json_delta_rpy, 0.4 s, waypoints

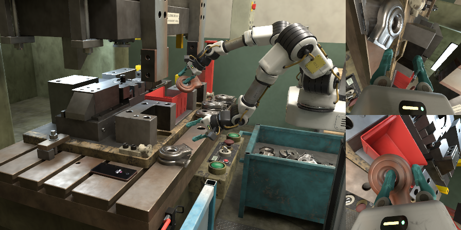R 660 -35 260, 71 4 -70, 66 -38 65, 35. L 487 329 124, 89 0 -46, 46 -1 89, 44. Camera 174 1362 533, 34 -89 -30, -93 -37 2

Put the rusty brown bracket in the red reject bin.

{"right": {"position": {"x": 117.4, "y": -29.3, "z": 8.8}, "rotation": {"roll": -15.8, "pitch": -2.3, "yaw": 18.1}, "grip": 0.28}, "left": {"position": {"x": 0.3, "y": -0.2, "z": -0.1}}}
